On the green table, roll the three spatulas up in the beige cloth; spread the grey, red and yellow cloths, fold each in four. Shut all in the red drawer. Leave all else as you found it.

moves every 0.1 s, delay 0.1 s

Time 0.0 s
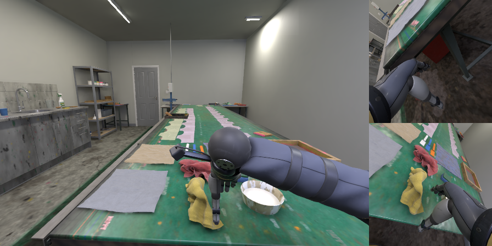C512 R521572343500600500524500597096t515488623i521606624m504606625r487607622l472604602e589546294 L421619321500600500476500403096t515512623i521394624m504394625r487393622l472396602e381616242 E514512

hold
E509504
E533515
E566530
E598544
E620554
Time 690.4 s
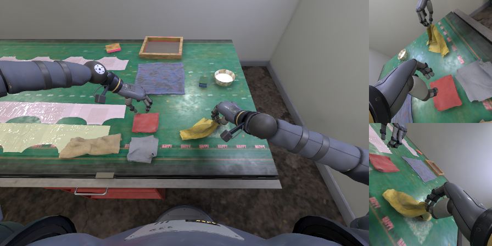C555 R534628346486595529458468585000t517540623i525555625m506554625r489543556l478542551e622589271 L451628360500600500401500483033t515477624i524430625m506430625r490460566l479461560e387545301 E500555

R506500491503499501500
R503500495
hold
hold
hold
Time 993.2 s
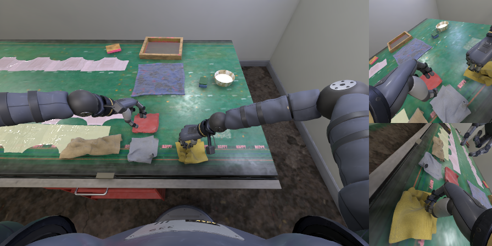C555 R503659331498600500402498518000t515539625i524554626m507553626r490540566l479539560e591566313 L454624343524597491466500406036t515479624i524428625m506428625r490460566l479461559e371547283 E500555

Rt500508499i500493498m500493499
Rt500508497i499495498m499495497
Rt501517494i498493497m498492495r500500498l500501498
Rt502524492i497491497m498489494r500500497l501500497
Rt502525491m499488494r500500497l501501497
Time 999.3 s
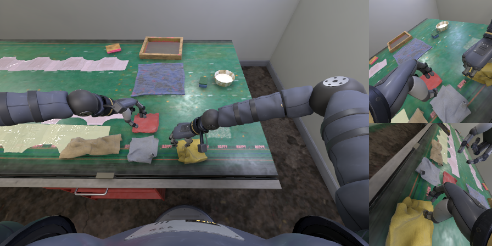C555 R496653331498600500402498518031t515524624i524569626m506570625r490540566l479539559e587565315 L454624343524597491466500406036t515479624i524428625m506428625r490460566l479461559e372547282 E500555

R504473501500505500500
R508473502500506500500
R512475503500507500500
R517477503500509500500
R522477503500510500500
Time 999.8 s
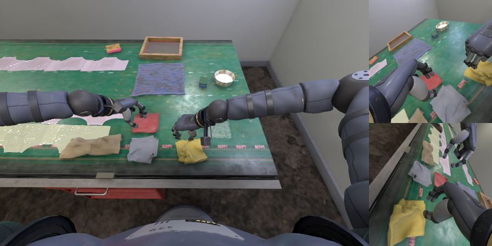C555 R500640332498600501404498529031t515524624i524569626m506570625r490540566l479539559e594559312 L454624343524597491466500406036t515479624i524428625m506428625r490460566l479461559e372547282 E500555

R527479504499511499500e525488485
R530482504499512499500e523488484
R527487504500510499500e522490484
R521491503500508499500
R512496502
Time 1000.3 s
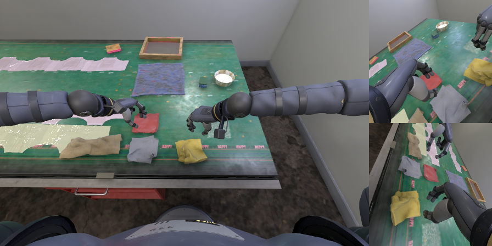C555 R515630335500600501413499549031t515524624i524569626m506570625r490540566l479539559e609553302 L454624343524597491466500406036t515479624i524428625m506428625r490460566l479461559e371547283 E500555

hold
hold
hold
E502500
E518503
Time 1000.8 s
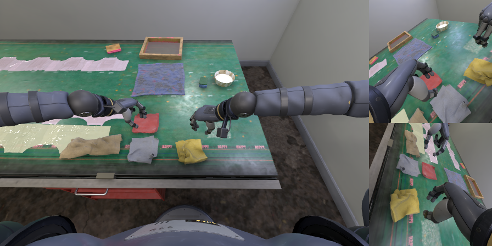C555 R516630335500600501413500550031t515524624i524569626m506570625r490540566l479539559e610553302 L454625343524597491466500406036t515479624i524428625m506428625r490460566l479461559e372547283 E500555

E547507
E581513
E609517
E622519
E618518
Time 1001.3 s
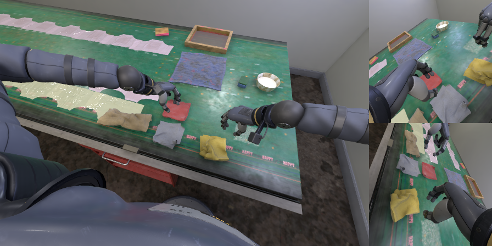C558 R551629323500600500437500577031t515524624i524569626m506570625r490540566l479539559e626552259 L495624353520597483435500424036t515479624i524428625m506428625r490460566l479461559e397547325 E521558

E597515
E563510
hold
hold
hold
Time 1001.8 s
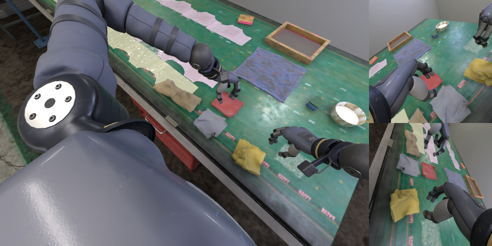C562 R581628296500600500473500596031t515524624i524569626m506570625r490540566l479539559e625551207 L542623345511597477410500457036t515479624i524428625m506428625r490460566l479461559e441546360 E545562

hold
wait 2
R504496495500502500500 L489500502501500500500
R509492490 L477500505503500499500
R513487484500503500500 L466500507505500498500
R515484480500504500500 L459500509506499497500
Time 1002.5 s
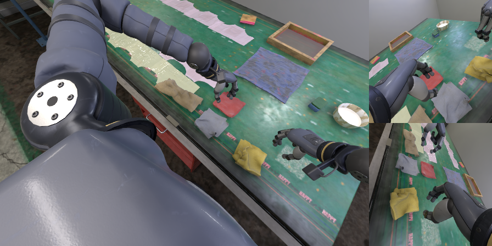C562 R583626293500600500476500597031t515524624i524569626m506570625r490540566l479539559e624550202 L538623346512597479409501458036t515479624i524428625m506428625r490460566l479461559e436546359 E545562

R517484478500504501500 L456500508507499496500
R517484477500504501500 L456502507507499496500
R517484476499504500500 L458503505506499497500
R518483476499504500500 L459503504506499497500
R518483476500504500500 L460503502506499496500
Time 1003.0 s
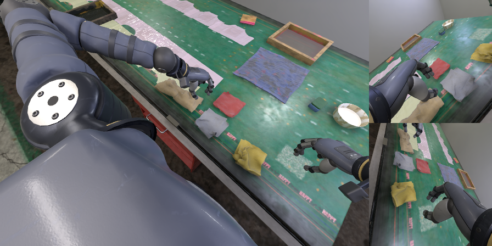C562 R593618281500600500483500599031t515524624i524569626m506570625r490540566l479539559e623546184 L515624351519598491411513457036t515479624i524428625m506428625r490460566l479461559e409552343 E545562

R517483475500505500500e489494466 L461503500506499496500
R516483474499505500500 L462503499506500496500
R517482474500504500500 L463504497506500496500
R517482473500504500500 L464506495505499495500
R517482471499505500500 L464508494505499495500
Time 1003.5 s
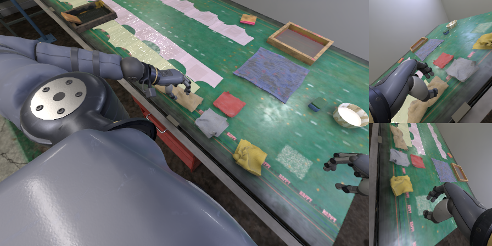C562 R602608267500600501492499600031t515524624i524569626m506570625r490540566l479539559e616544165 L494625352527596503413525458036t515479624i524428625m506428625r490460566l479461559e390552320 E545562

R516482470499505500500 L464512493505500495500
R514482469500504500500 L465515492505500495500
R513481467500504500500 L465518491505500495500e496487487
R513480465499505500500 L465520489505500495500
R513481464499505500500 L465522487505500494500
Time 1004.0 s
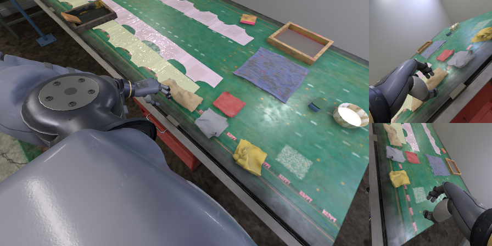C562 R611597249500600501501499600031t515524624i524569626m506570625r490540566l479539559e604550146 L474632348536592513416538461036t515479624i524428625m506428625r490460566l479461559e385543307 E545562

R512481465500505500500 L467522486505500494500
R509484470500504500500 L474518488504500495500
R507488478499503500500e486512490 L482514490502500497500
R505494489 L490508495501500499500
R502499497
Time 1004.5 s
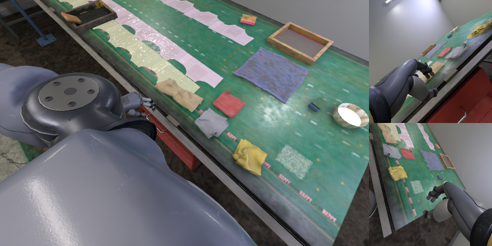C562 R616588232500600501509499600031t515524624i524569626m506570625r490540566l479539559e591557135 L459642342545587520421549464036t515479624i524428625m506428625r490460566l479461559e384545304 E545562

hold
L501500500
hold
hold
B500500504
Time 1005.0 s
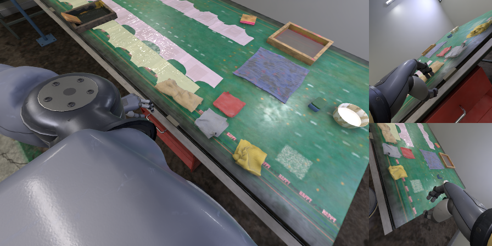C562 R617588231500600500509500600031t515524624i524569626m506570625r490540566l479539559e591558134 L458643341545587521421549464036t515479624i524428625m506428625r490460566l479461559e384545304 E545562

B500500516
B500500534
R500499502 L498500500 B500500550
B500500560
L499500500 B500500565
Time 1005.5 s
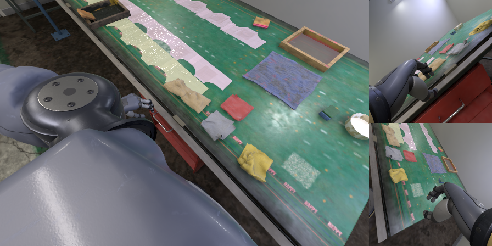C562 R617588231500600500509500600031t515524624i524569626m506570625r490540566l479539559e591558135 L458643341545587521421549464036t515479624i524428625m506428625r490460566l479461559e383545304 E545562

B500500564
B500500559
B500500549
B500500535
B500500517
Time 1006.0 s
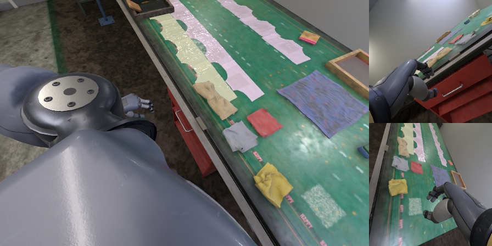C562 R617588231500600500509500600031t515524624i524569626m506570625r490540566l479539559e591558135 L457643341545587521421549464036t515479624i524428625m506428625r490460566l479461559e384545303 E545562

R500500499 L501500500
R500501498 L502500500
hold
hold
hold
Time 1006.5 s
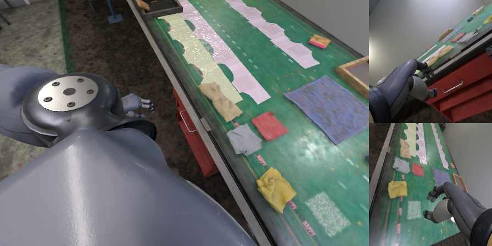C562 R617588231500600500509500600031t515524624i524569626m506570625r490540566l479539559e591558134 L458643341545587521421549464036t515479624i524428625m506428625r490460566l479461559e383545304 E545562

hold
R500504500e500504500 L500504500e500504500
R500510500e500510500 L500510500e500510500
R500516500e500516500 L500516500e500516500
R500521500e500519500 L500521500e500521501
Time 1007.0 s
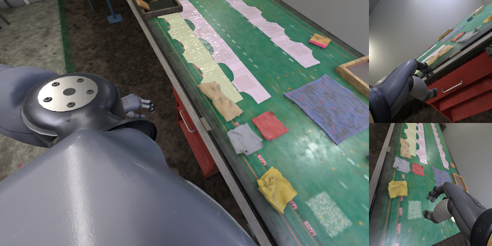C562 R617588231500600500509500600031t515524624i524569626m506570625r490540566l479539559e591558134 L458643341545587521421549464036t515479624i524428625m506428625r490460566l479461559e384546304 E545562

R500526500e499522499 L500526500e500525502
R500525500e499523500 L500525500e500525501
R500521500e500520500 L500521500e500521501
R500519500e500519500 L500520500e500519500
R500520500e500520500 L500520500e500520500
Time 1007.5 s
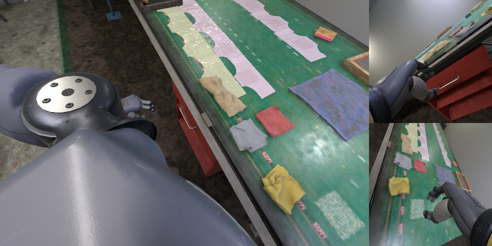C562 R617590231500600500509500600031t515524624i524569626m506570625r490540566l479539559e590558134 L458645341545587521421549464036t515479624i524428625m506428625r490460566l479461559e384547304 E545562

R500520500e500520500 L500520500e500520500
R500520500e500520500 L500519500e500519500
R500519500e500520500 L500519500e500519499
R500519500e500520500 L500519500e500520499
R500518500e500519500 L500518500e500518499
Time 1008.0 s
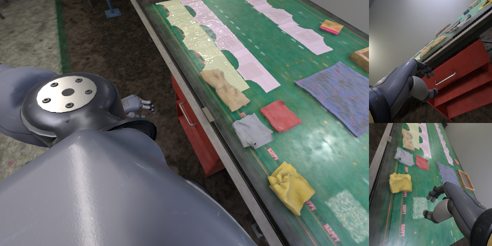C562 R617590231500600500509500600031t515524624i524569626m506570625r490540566l479539559e590558134 L458645341545587521421549464036t515479624i524428625m506428625r490460566l479461559e384547304 E545562

R500518500e500518500 L500518500e500518500
R500518500e500518500 L500518500e500518500
R500516500e500518500 L500516500e500516499
R500511500e501517501 L500511500e500512498
Re501510501 Le500505497
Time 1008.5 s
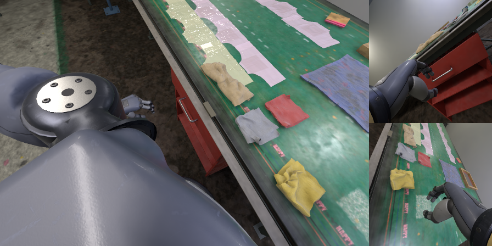C562 R616590231500600500509500600031t515524624i524569626m506570625r490540566l479539559e590558134 L458645341545587521421549464036t515479624i524428625m506428625r490460566l479461559e384547304 E545562

L500501500
hold
R500501500
hold
E498500
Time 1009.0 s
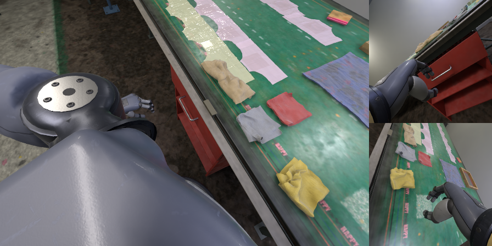C562 R617588231500600500509500600031t515524624i524569626m506570625r490540566l479539559e591558134 L458643341545587521421549464036t515479624i524428625m506428625r490460566l479461559e384546303 E545562

E484500
E457500
E430500
E418500
E428500
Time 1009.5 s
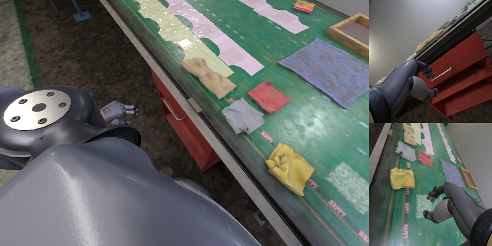C562 R615588254500600500490500599031t515524624i524569626m506570625r490540566l479539559e609558154 L438643331540587529429549449036t515479624i524428625m506428625r490460566l479461559e373546280 E534562

hold
hold
hold
hold
hold
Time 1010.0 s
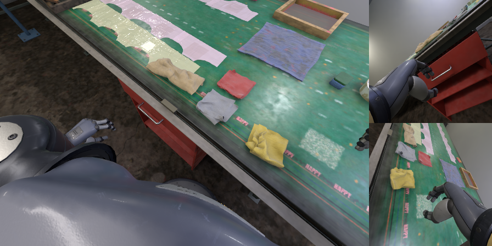C562 R610588278500600500470500595031t515524624i524569626m506570625r490540566l479539559e623558178 L421643317533587536441549436036t515479624i524428625m506428625r490460566l479461559e367546253 E522562

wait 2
Li500499500
Lt500505502i499493502m500496501r500500502
Lt500516502i499485502m500487502r500502516l501502509
Lt501525500i498474500m499476501r498483545l500497531
Lt501526498i498476498m498478501r497447552l496469547
Lt500518497i498485498m498479498r497433535l493438534
Li499493498r500458511l494443511
